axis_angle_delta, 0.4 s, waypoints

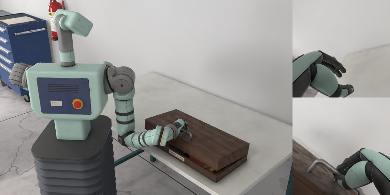R 14 -515 148, 59 -28 -76, 56 -53 63, 0, tips 12 34 103, 18 44 106, 3 41 104. L 497 -169 203, 33 -37 -87, -93 0 -36, 28, tips 12 -19 104, 18 -60 105, 3 -60 105. Base. Camera -1308 -501 953, 90 10 -43, 10 -99 -3

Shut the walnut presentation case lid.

right position: -0.8 0.7 -1.0; rotation: -0.71 -0.69 0.13 2.4; thumb: 0.4 2.1 -1.0; index: -0.3 -1.9 -1.0; middle: 0.1 -0.5 -0.3
left position: 0.0 0.1 0.1; rotation: -0.98 -0.21 -0.01 0.1; gripper: 2.8; thumb: 0.0 0.0 0.0; middle: 0.0 0.0 0.0
